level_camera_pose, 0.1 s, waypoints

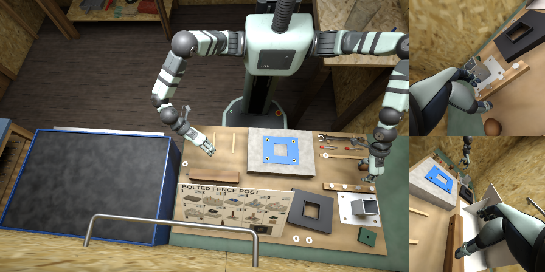R -84 923 343, 21 96 -15, 79 -26 -56, 81, tips 13 -10 103, 18 89 104, 3 90 105, -11 90 102. L 565 1001 234, -3 100 1, -7 -1 100, 47, tips 13 -10 105, 19 -69 105, 5 -69 105, -8 -34 55. Base. Camera 1136, -8 92 39, 100 9 0
R479731336521596485579474444081t500500500i500500500m500500500r500500500 L641750309497600501493499600047t500500500i500500500m500500500r500500500 B500500500

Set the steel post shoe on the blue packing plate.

R479731336522596484578473444081 L641750308497600501493499600047
